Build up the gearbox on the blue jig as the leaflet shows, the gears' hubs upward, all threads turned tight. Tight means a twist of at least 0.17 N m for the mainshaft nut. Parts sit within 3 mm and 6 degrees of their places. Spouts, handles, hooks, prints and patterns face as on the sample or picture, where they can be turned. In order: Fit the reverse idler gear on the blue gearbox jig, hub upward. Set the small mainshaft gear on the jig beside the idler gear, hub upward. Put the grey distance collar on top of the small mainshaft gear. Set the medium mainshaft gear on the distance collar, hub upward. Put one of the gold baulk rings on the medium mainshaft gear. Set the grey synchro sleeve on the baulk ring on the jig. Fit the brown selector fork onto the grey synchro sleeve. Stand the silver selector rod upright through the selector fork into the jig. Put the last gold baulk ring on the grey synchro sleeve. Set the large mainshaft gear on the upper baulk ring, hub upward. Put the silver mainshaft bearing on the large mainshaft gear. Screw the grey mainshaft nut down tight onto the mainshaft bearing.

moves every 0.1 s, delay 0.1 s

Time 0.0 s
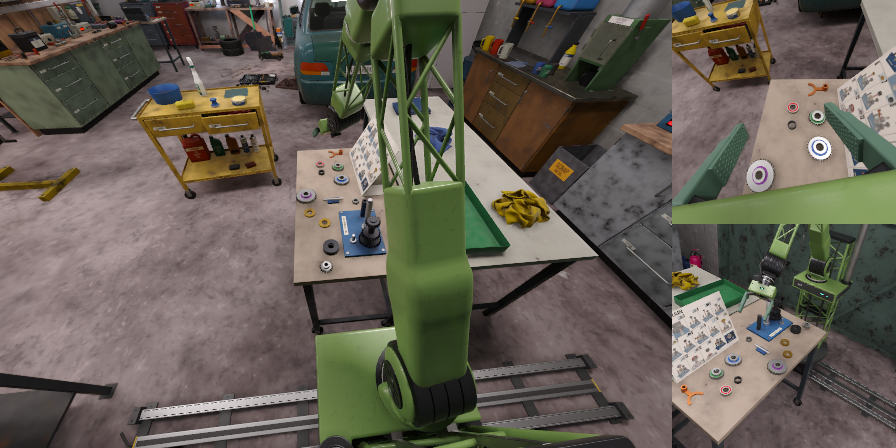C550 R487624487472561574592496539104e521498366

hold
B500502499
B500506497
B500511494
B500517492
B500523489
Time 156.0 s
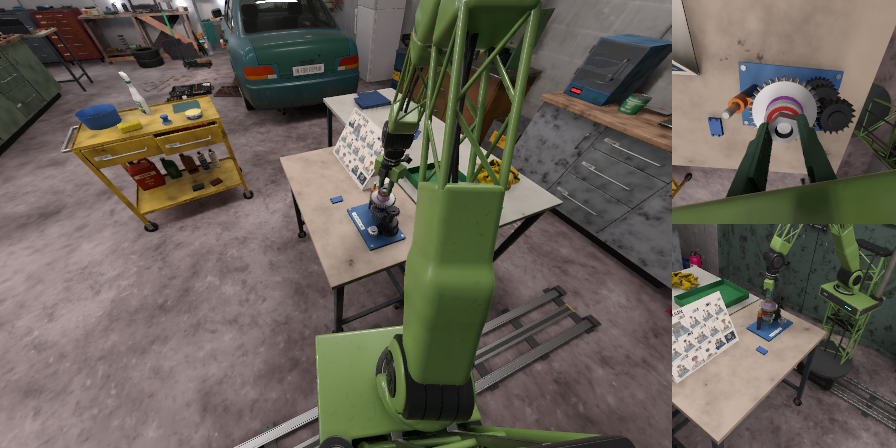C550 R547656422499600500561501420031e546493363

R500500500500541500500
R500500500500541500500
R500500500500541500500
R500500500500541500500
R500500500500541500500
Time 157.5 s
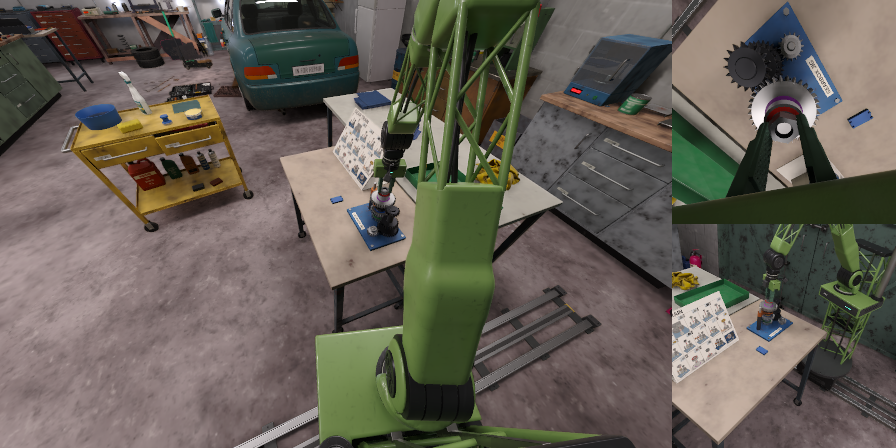C550 R547656422500600500400500508031e546493363

R500500501500541501500
R500500501500541501500
R500500501500541501500
R500500501501541501500
R500500501501541501500
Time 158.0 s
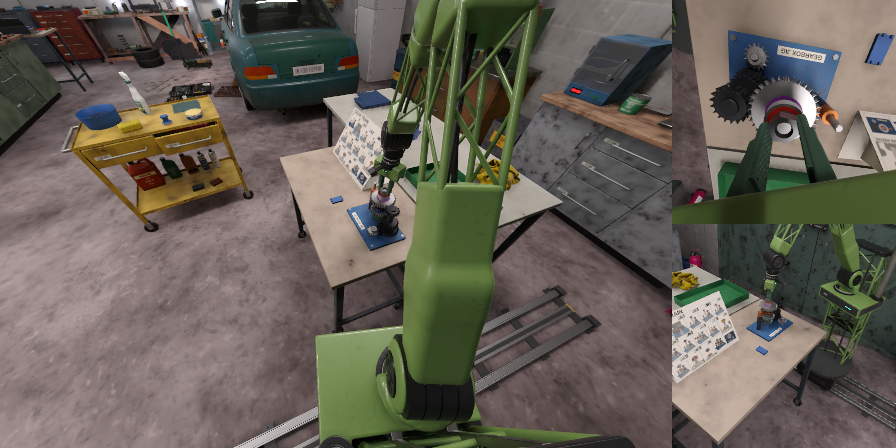C550 R547656422500600500440500580031e546494363

R500500501500541501500
R500500501500541500500
R500500501501541500500
R500500501501541500500
R500500500500540500500
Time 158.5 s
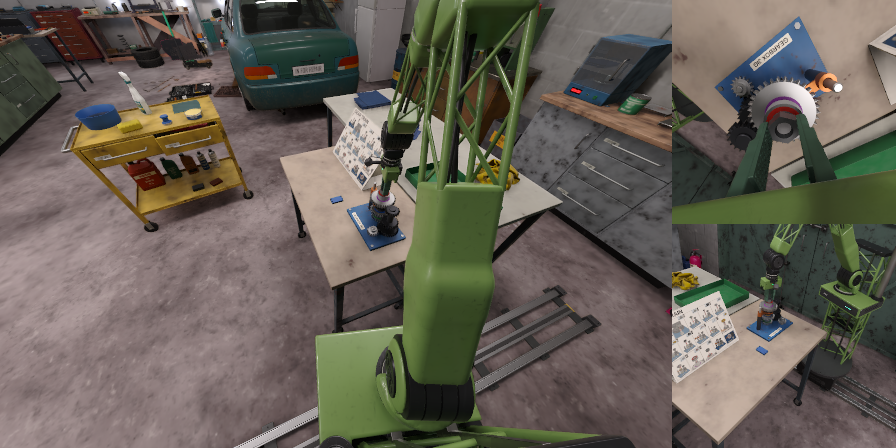C550 R547656422500600500505500600031e546494363

R500500500500540500500
R500500500500541500500
R500500500500541500500
R500500500500541500500
R500500500500541500500
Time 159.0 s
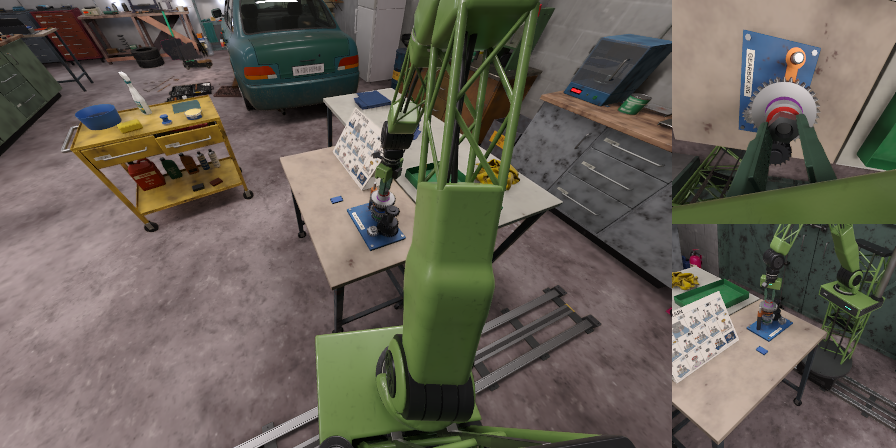C550 R547656422500600500573500569031e546494363

R500500500500532500500
R500500500500519500511
R500500500500508500500
hold
hold
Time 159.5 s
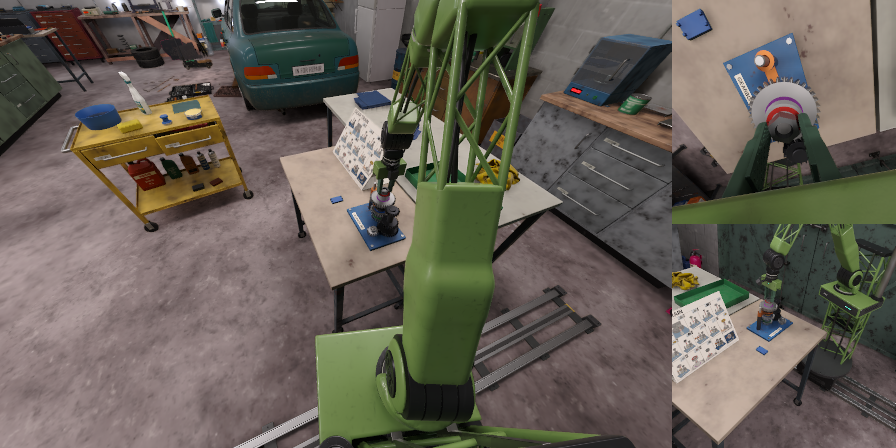C550 R547657422500600500596500527042e546494363

hold
R500500500500489500500
R500500500500473500500
R500500500500463500500
R500500500500459500500
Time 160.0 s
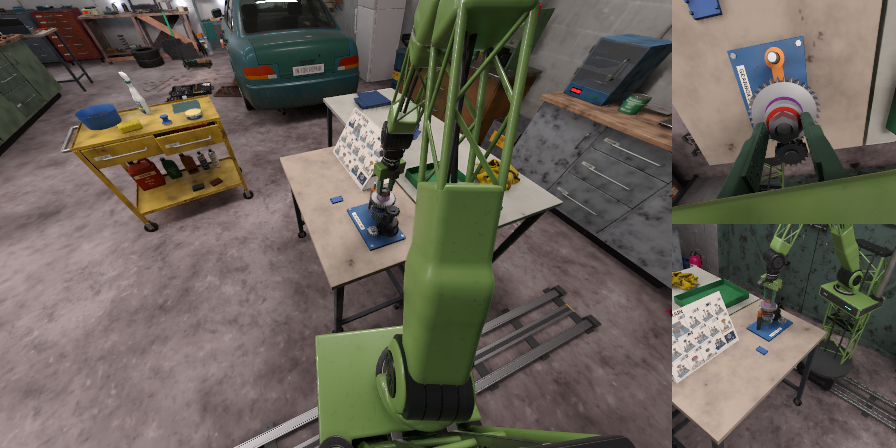C550 R547657422500600500586500551042e546494363

R500500500500459500500
R500500500500459500500
R500500500500459500500
R500500500500459500500
R500500500500459500500
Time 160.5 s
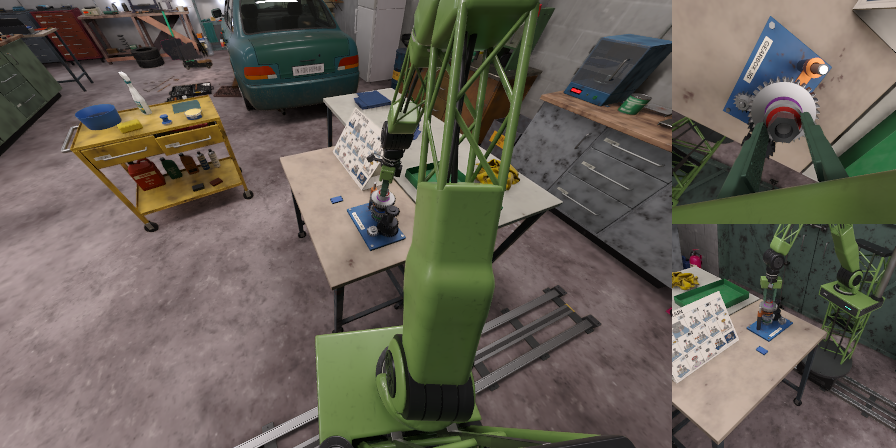C550 R547657422500600500526500597042e546494363

R500500500500459500500
R500500500500459500500
R500500500500459500500
R500500500500459500500
R500500500500459500500
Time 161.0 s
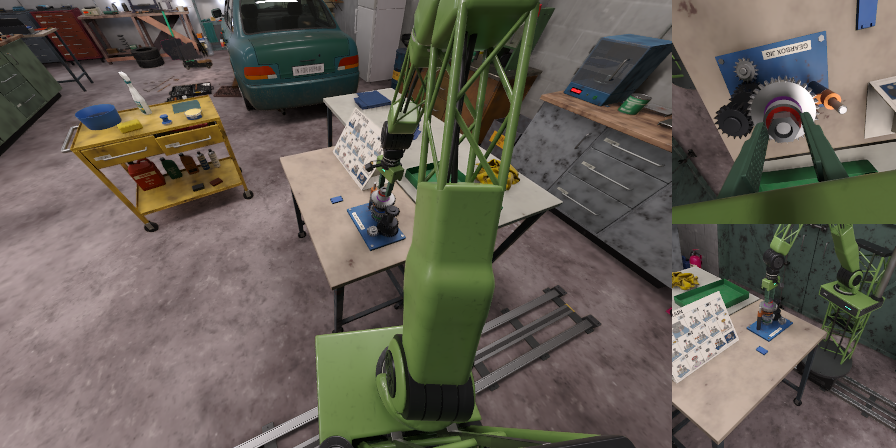C550 R547657422500600500445500583042e546494363

R500500500500459500500
R500500500500459500500
R500500500500459500500
R500500500500459500500
R500500500500460500500
